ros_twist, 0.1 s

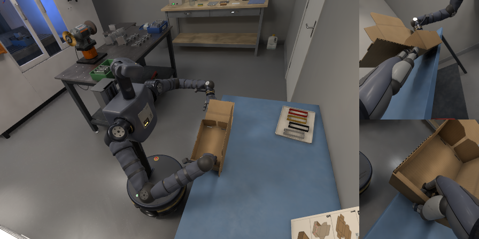R 521 -131 845, 0 1 -100, -11 99 1, 4, tips 17 42 123, 21 61 125, 4 60 124, -13 58 120, -28 60 110. L 449 265 884, 16 -48 -87, -28 82 -50, 29, tips 55 -104 74, 27 -144 96, 4 -151 104, -17 -145 97, -40 -123 85. Base. Camera 691 -714 1783, -33 66 -67, 93 34 -12

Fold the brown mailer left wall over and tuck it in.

right_twist: {linear: {x: 0.000, y: 0.000, z: 0.000}, angular: {x: 0.00, y: 0.00, z: 0.00}}
right_gripper: {position: 0.000}
right_thumb: {thumb_x: 0.000, thumb_y: 0.000, thumb_z: 0.000}
right_index: {index_x: 0.000, index_y: 0.000, index_z: 0.000}
right_middle: {middle_x: 0.000, middle_y: 0.000, middle_z: 0.000}
right_ring: {ring_x: 0.000, ring_y: 0.000, ring_z: 0.000}
right_little: {little_x: 0.000, little_y: 0.000, little_z: 0.000}
left_twist: {linear: {x: 0.043, y: -0.108, z: 0.012}, angular: {x: -0.12, y: -0.04, z: -0.20}}
left_gripper: {position: 0.030}
left_thumb: {thumb_x: 0.000, thumb_y: 0.000, thumb_z: 0.000}
left_index: {index_x: 0.000, index_y: 0.000, index_z: 0.000}
left_middle: {middle_x: -0.006, middle_y: -0.005, middle_z: -0.014}
left_ring: {ring_x: 0.000, ring_y: 0.000, ring_z: 0.000}
left_little: {little_x: 0.000, little_y: 0.000, little_z: 0.000}
cmd_vel: {linear: {x: 0.000, y: 0.000}, angular: {z: 0.00}}
